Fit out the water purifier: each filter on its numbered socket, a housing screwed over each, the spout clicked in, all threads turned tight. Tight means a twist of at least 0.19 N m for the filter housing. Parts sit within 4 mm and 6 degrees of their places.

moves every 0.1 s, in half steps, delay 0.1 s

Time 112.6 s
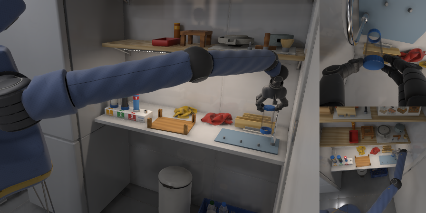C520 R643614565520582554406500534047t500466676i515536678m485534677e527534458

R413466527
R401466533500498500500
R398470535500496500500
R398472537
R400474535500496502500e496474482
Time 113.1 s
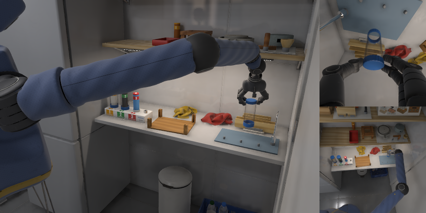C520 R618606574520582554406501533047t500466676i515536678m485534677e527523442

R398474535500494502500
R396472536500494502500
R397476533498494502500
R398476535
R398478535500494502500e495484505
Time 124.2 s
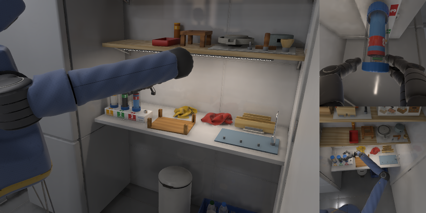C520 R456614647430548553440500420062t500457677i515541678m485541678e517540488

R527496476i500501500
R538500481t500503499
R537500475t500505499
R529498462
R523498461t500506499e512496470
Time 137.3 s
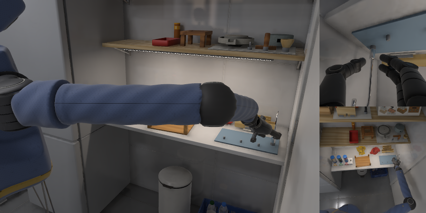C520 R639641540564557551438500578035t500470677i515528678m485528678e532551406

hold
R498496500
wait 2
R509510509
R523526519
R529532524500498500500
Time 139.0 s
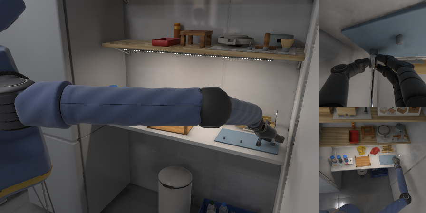C520 R649650547563558551437500578013t500482675i515518677m485517677e533558419

R496494501500502500500t500535480i500471487
hold
R498494500500502498500
R498492502496502501500
R496492502494502503500e502492528
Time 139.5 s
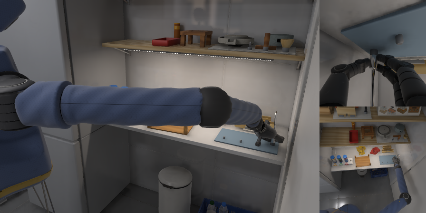C520 R649650547564559549438501579012t500483675i515518677m485517677e533558420

R497490504494500503500
R498488502494500503500
R500484498
R498482498
R498476498
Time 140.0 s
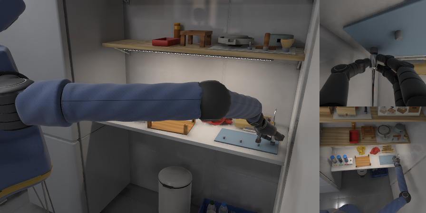C520 R649648547563562547438502579012t500483675i515519677m485517677e533554422

R498468500
R496460501
R496460501
R496472499
R496488501
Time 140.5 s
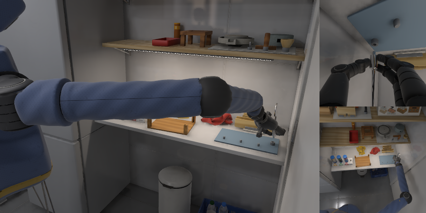C520 R649640547563562547439502579012t500483675i515519677m485517677e533551421

hold
hold
R470486514
R441476528500498500500e498488496
R420470538500494500500t500533481i500470486e498480496
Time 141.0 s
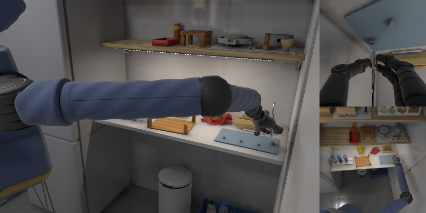C520 R643638550562562548438502578012t500483675i515519677m485517677e533549419

R409472546500490500500e500484500
R404472551500488500500e500488500
R403476549500486500500e500490500
R405478546500484502500e500494500
R405480546500482502500e500496502
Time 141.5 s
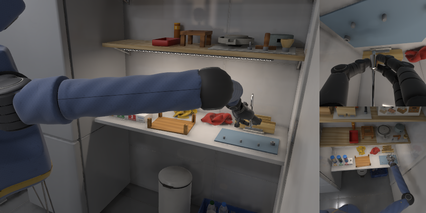C520 R617632564557562555429502571012t500483675i515518677m485517677e532544417

R405482548500480502500e498492502
R403482549500480502500e499492504
R403484549500478500500e501498508
R405486548500478500500e499496508
R403488549502476502500e499496510
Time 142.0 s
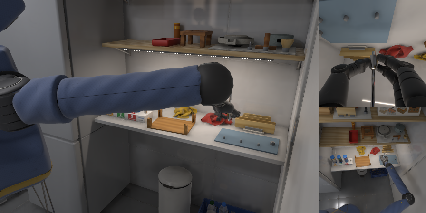C520 R591628577545562564417502556012t500483675i515518677m485517677e532540418

R403488549502476502500
R403488549500476502500
R403492547500476502500e501500522
R403492547500476502500e501500522
R403492547500476500500e501504524
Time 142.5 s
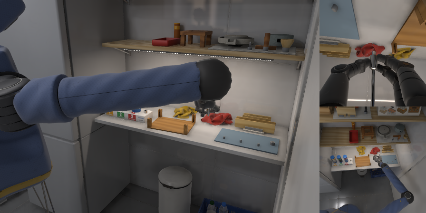C520 R564626591529562573407500537012t500483675i515518677m485517677e532539423

R405492548502476500500e500502532
R403494549502476502500e500502532
R405496546500476502500e500506534
R401496549500476502500e499506540
R403498547500476502500e498504545
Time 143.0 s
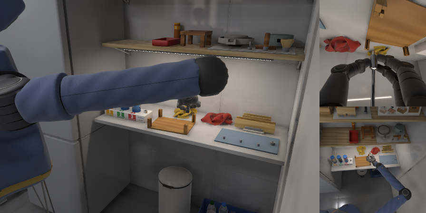C520 R538626605512561578401499515012t500483675i515518677m485517677e531538432

R401498549502476502500e498506545
R403498549502476500500
R403500549500478500500
R407500546500480500500e493506555
R403502547500480502500e491506558
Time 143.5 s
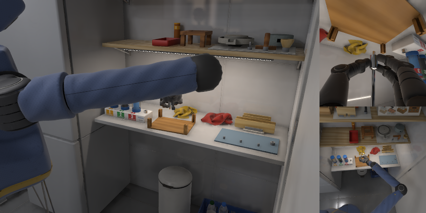C520 R512627618495561579400499494012t500483675i515518677m485517677e530539446

R401504549502480502500e490510562
R405506548502482500500
R405508546500486500500
R409510544500490500500e486516562
R426508536500492500500e487510552
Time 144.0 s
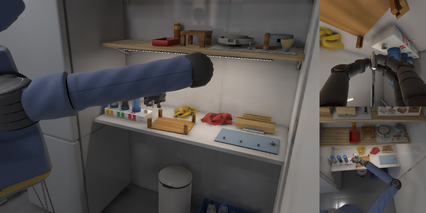C520 R485629631483561578402498479012t500483675i515518677m485517677e527541464

R447504527e489510540
R472500514e495510521
Re499506506
hold
hold
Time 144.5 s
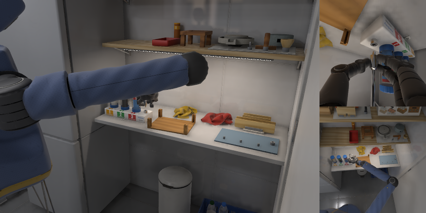C520 R478630635481561577403498478012t500483675i515518677m485517677e525541469

R498510502t500533482i500469485m500471486
R497522504500498500500
R497524504
R498520502
R498512500
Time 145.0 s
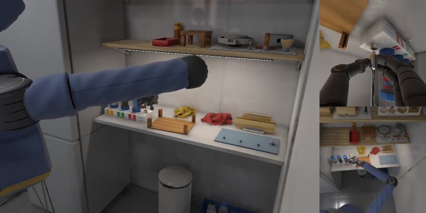C520 R478635636480560577403498477012t500483675i515518677m485516677e525545470

R496506499
R498500496
hold
R498498496
R498500496
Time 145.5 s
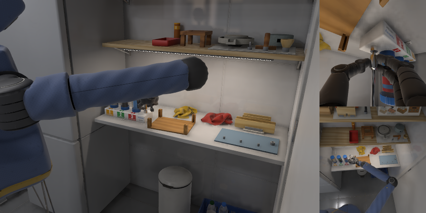C520 R478636635480560577403498477012t500483675i515518677m485516677e525546469

hold
R498500498498500500500
R498502498e499500504
R498504500e499500504
R496504502
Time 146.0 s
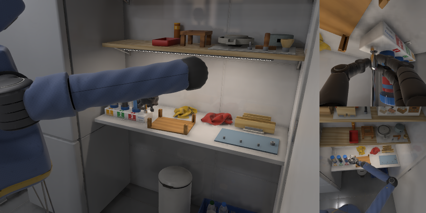C520 R478637635480561577403498477011t500483675i515518677m485516677e525545470

R496506502
hold
hold
hold
hold
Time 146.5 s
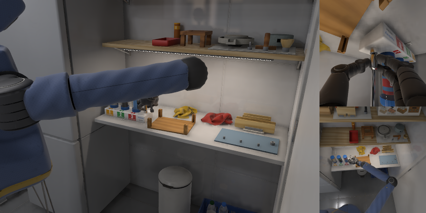C520 R478638635480561577403498477011t500483675i515518677m485516677e525546470

R498500500
R498504502t500525488i500477490m500478490
R498504502t500509497i500492497m500492497
R498502500t500499500i500501500m500501500
R498500500500498500500t500498500i500502500m500502500
R498500500500494500500t500497500i500503500m500503500
